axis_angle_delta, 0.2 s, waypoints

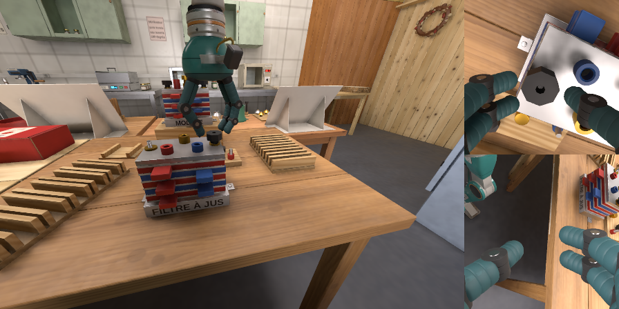R 296 -224 281, -10 73 -68, 55 61 57, 30, tips 0 -24 145, 12 23 147, -12 23 146. L 444 222 161, 1 0 -100, -87 49 -1, 38, tips 0 28 145, 12 -28 147, -12 -27 146. Base. Head 28 27. Camera 189 43 253, 79 42 -45, 47 -88 0

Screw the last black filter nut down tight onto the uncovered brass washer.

right position: 0.0 0.0 0.0; rotation: -0.45 -0.04 0.89 0.6; gripper: 2.9; thumb: 0.0 0.0 0.0; index: 0.0 0.0 0.0; middle: 0.0 0.0 0.0
left position: 0.0 0.1 1.2; rotation: -0.01 0.39 0.92 0.1; gripper: 4.1; thumb: 0.0 0.1 0.0; index: 0.0 0.0 0.0; middle: 0.0 -0.1 0.0
base: -0.1 0.0 0.0
head: -0.1 -0.2
